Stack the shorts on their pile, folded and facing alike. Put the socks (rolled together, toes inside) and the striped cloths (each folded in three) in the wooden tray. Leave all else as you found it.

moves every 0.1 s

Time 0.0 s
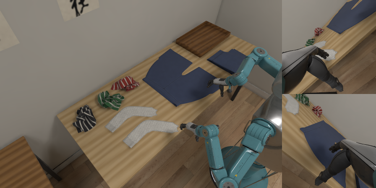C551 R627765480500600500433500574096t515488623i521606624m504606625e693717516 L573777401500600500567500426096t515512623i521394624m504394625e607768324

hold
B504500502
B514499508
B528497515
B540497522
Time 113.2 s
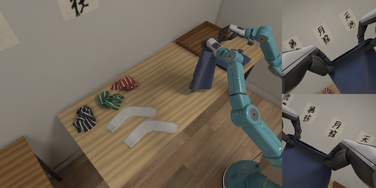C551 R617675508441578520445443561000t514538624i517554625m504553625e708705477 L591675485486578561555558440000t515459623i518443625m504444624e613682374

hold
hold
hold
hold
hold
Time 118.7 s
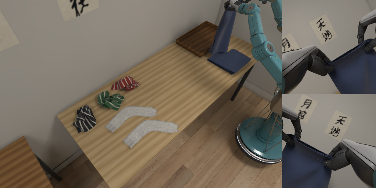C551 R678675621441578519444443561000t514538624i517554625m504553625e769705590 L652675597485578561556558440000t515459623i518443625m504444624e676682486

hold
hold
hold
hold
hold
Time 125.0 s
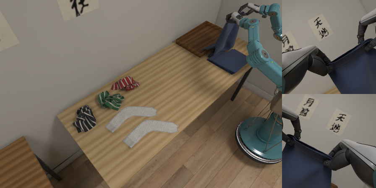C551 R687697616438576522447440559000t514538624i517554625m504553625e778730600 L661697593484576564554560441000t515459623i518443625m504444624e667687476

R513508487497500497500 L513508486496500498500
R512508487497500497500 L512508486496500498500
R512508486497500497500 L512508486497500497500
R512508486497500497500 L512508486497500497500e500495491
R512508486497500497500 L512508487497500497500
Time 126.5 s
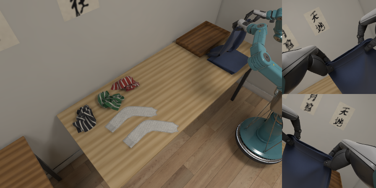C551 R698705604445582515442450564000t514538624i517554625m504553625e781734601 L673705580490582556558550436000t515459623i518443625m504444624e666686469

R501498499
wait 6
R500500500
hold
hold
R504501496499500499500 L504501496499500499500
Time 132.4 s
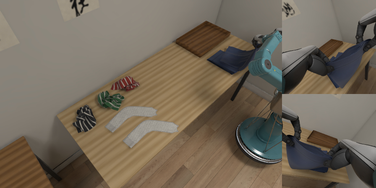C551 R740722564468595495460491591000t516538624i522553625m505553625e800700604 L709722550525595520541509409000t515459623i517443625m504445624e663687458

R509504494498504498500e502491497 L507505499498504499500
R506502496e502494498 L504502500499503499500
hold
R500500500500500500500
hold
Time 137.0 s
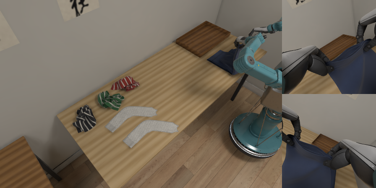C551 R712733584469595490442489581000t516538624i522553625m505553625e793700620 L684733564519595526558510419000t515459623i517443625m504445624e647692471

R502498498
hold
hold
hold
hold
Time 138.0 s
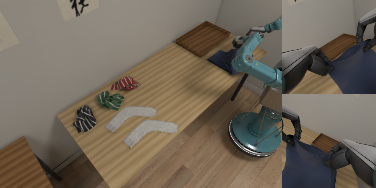C551 R709736588471595488440492580000t516538624i522553625m505553625e793703622 L682736568521595524560508420000t515459623i517443625m504445624e646693474

R488520518496497497500 L490520514496497497500
R489520517496497497500 L491520513496497497500
R489520517496497497500 L491520514496497496500
R489520517496497497500 L491520515496497497500
R488520517496497497500 L490520514496497497500e501506515
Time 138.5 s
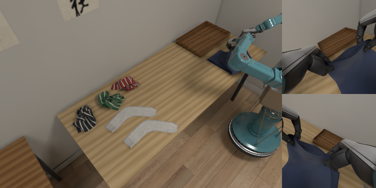C551 R703747597478595479436502577000t516538624i522553625m505553625e793711624 L677747575525595518564498423000t515459623i517444625m504445624e645698482

R488520517495497498500e499511502 L491520513496497497500e500505514
R488520517495497497500 L490520514496497497500e501506514
R489519516496498497500 L489520514495498496500e501509516
R488520515495500496500 L488520514495499495500
R488520515494500495500 L488520514495499495500
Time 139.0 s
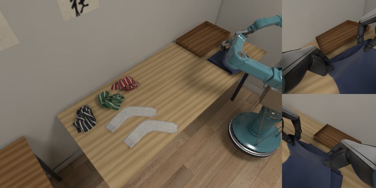C551 R697758605485594470433513573000t516538624i522553625m505553625e791717624 L671758582532594511566486426000t515459623i517444625m504445624e645702490

R488519514494500495500 L488520514495500495500
R488519514495500495500 L488519514494500495500
R487520514495500495500 L487519514494500495500
R487520514494500495500 L487520514495500495500
R488519514494500496500 L488520514495500495500
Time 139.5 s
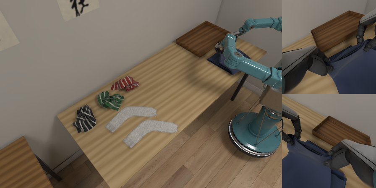C551 R691768612495591460435528571000t516538625i522553625m505553625e782722623 L665768589541591501564473428000t515459623i517444625m504445624e646710499

R489519513495500496500 L489519513495500495500
R489519512495500495500 L490519512494500496500
R489519512494501495500 L489520512494500496500
R489519513494501495500 L489519512494500495500
R490519513495500495500 L490519512494499495500
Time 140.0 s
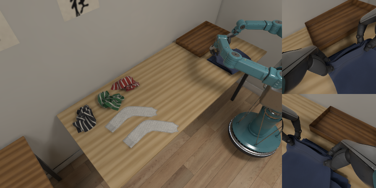C551 R685778618503587450439541568000t516538625i522553625m505552625e772728619 L659778595549587492561459432000t515459623i517444625m504445624e650719509

R491518511495500495500 L491518511495499495500
R494512507 L494512507497500497500
hold
hold
hold
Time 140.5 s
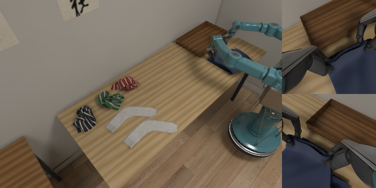C551 R682783621507584446441547565000t516538625i522553625m505552625e766730616 L657783598553584487559453434000t515459623i517444625m504445624e654723515

hold
hold
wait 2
R499503502499500499500 L499503502
R498507503 L498507503499500499500
R498509504499500499500 L498510504
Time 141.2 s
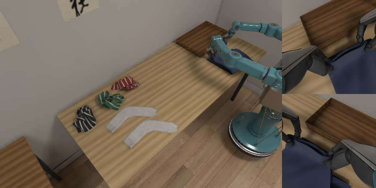C551 R682785622508584446441548565000t516538625i522553625m505552625e764731615 L656784598553584487559452435000t515459623i517444625m504445624e655724516

R498509505499500499500 L498509504499500499500
R498508504499500499500 L499509505499500499500
R498508504499500499500 L498508504499500499500
R499506503 L499505503
hold
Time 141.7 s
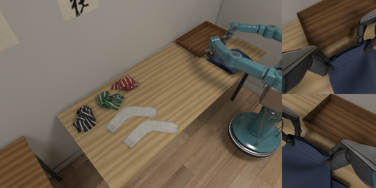C551 R681788624509582444442550564000t516538625i522553625m505553625e761733612 L655788600555582486558450435000t515459623i517444625m504445624e658728520

Lt503477490i502517493m500505498
Lt504474488i502519492m500506498
hold
Rt503528487i498482492 Lt503476489i502518492
Rt501519492i498489495m499496497 Lt503484494i503514495m500503499
R499500501t500504498i500500499m499503499 Lt501499499i503503499m500498501
R499500501501500501500t500497500i502505500m499506500 Lt500505501i503498500m500496501
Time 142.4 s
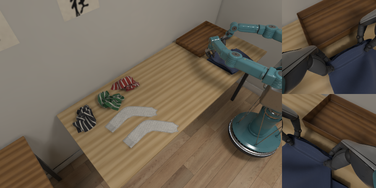C551 R681789624509582444442550564001t515538624i520555625m504554625e761733612 L655788601555583486558451435002t516461624i519443625m504445624e658728520

R499499501i501504500m500505501 L500501501500500501500t499507501i503496500m500494502
Rt500494500i501506500m500508501 L500500501501500501500t499508501i503495500m500492502
Rt500495500i501505500m500508501 Lt500507500i502495500m500492502
R499500500501500501500t500493500i501506500m500510501 Lt500505500i500496500m500490502
Rt500497500i500503500m500509501 L499501501t500502500m500490502
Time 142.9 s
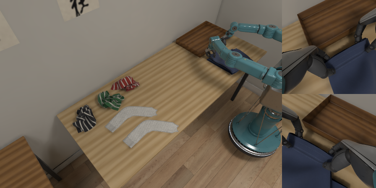C551 R681788624508583445441548565017t515531624i522563625m504561624e762733613 L655788601554583487559452435017t515470625i522437625m504440624e658727520

Rt500497500i500503500m500510501 L499501501501500501500t500502500i499497500m500487502
R499501501t500497500i499503500m500511501 L499501501t500503500i499497500m500487502
Rt500496500i500503500m500511502 Lt500504500i500496500m500485502
R498500501501500501500t500496500i500503500m500511502 L498501501501500501500e499496499
R497499503502500502500 L496500503502500502500i500498500m500487502
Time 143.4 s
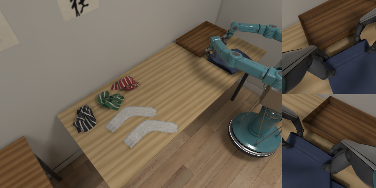C551 R681788624507584446441547566028t515526624i521568625m504570624e762733613 L655787601553584488559454434027t515474625i521432625m504432624e657726519

R496498504503500503500t500498500i500502500m500508502 L495499504503500503500t500502500i500498500m500488502
R495498505504500503500 L495498505504500503500
R495496505504500503500t500498500i500502500m500497500e502495501 L495496506504500503500t500502500i500498500m500501500
R496495505503500503500m500494499e502494501 L495495505504500503500i500499500m500507500
R496495506503500504500m500495499 L495496505504500503500t501502500i500499500
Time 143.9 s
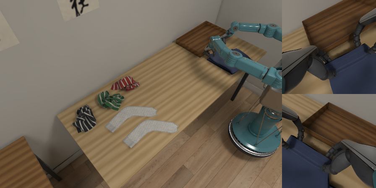C551 R678786627502587452439539568034t515523624i521571625m504574626e763731614 L653786604548588493561461431035t515476625i521429626m504424626e657725519

R495497505504500504500i500501500 L495497505503499503500
R495497505504500503500t500498500i500501500 L496496505503499503500t500502500i500499500
R496496505503500503500 L496496506504500503500i500499500
R496493504504500504500i500502500m500501500 L495494504504500504500t500502500i500498500m500499500
R498487502506500505500 L497487502506500505500
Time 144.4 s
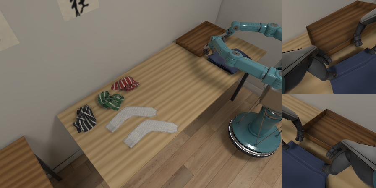C551 R676784630496590457436531571036t515521624i521572625m504572625e764730615 L650784607542591499564469430036t515479625i521428626m504428626e656724518

R500481500507500506500t501499500m500502500 L500480500507500506500
R501477499508500507500m500501500 L501478499508500507500t500501500i500499500
R501478499508500507500t500498500i500501500m500501500 L501478500508500507500t500501500i500499500m500499500
R501479500507500507500 L501478500508500506500e493482487
R503479497506500506500t500499500 L503479496507500505500e494480487
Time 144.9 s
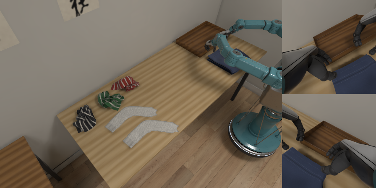C551 R675773630485594470434513574039t515520624i521574625m504574625e772726619 L650773607531594512567487427039t515480625i521426626m504426626e651716510

R509480489505500504500 L509481488504500504500e493481483
R515481482503500502500 L515482482503500503500
R518483480502500502500 L518482480502500502500
R518483480502499502500e521488506 L518482480502500502500
R518483479502499501500 L518482480502500502500
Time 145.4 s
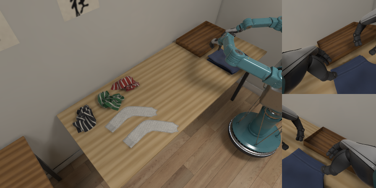C551 R681764623480595476433504574040t515519624i522574626m504574625e782720623 L656764600526595518567496426039t515480625i521426626m504426626e647706500

R518482479502500501500 L518483479
R517482480502500502500 L518482480502501501500e498484483
R515486483 L515485483
R508492491 L508492491501500501500
R502498497
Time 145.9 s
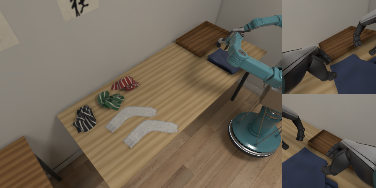C551 R690755614477595480433500574040t515519624i522574626m504574625e789716624 L665755590523595522567501426039t515480625i521426626m504426626e646700493

hold
R500500500500500500500 L500500500
hold
hold
B500502500
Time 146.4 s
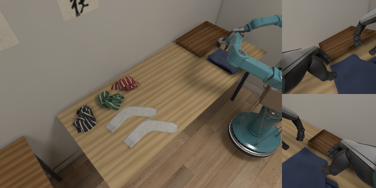C551 R690756614477595479433500574040t515519624i522574626m504574625e789716624 L665756590523595521567500426039t515480625i521426626m504426626e646700493

B500506500
B500512500
B500517500
B500523500
B500528500
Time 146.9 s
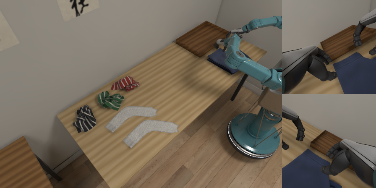C551 R685756609477595479433500574040t515519624i522574626m504574625e784716619 L659756586523595521567500426039t515480625i521426626m504426626e641700488

B500532500
B500537500
B500541499
B500545499
B500550500
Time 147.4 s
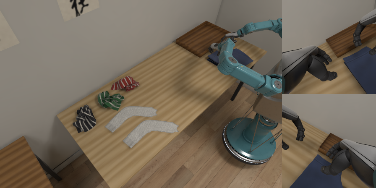C551 R671756596477595479433500574040t515519624i522574626m504574625e768716605 L646756573523595521567500426039t515480625i521426626m504426626e625700474

B500554500
B500557500
B500560499
B500563499
B500566500
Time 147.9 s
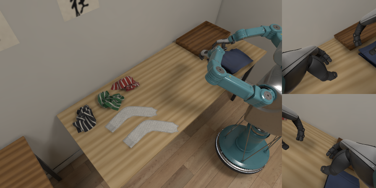C551 R646756573477595479433500574040t515519624i522574626m504574625e745716583 L620756550523595521567500426039t515480625i521426626m504426626e601700452

B500568500
B500569499
B500571499
B500572500
B500573500
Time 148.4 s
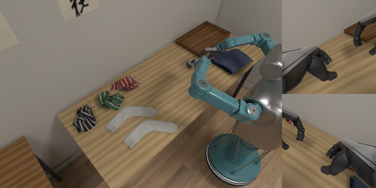C551 R617756547477595479433500574040t515519624i522574626m504574625e716716557 L591756524523595521567500426039t515480625i521426626m504426626e573700427

B500573499
B500573499
B500573500
B500572500
B500571499
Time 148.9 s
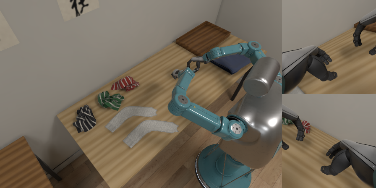C551 R587756520477595479433500575040t515519624i522574626m504574625e686716530 L561756497523595521567500426039t515480625i521426626m504426626e542700400

B500569499
B500567500
B500564500
B500562500
B500559499
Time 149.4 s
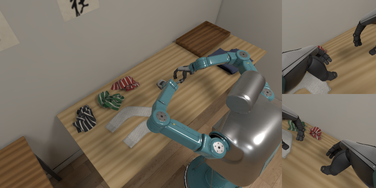C551 R560756496477595479433500575040t515519624i522574626m504574625e659716506 L534756473523595521567500425039t515480625i521426626m504426626e515700375

B500556499
B500552500
B500548500
B500544500
B500540500
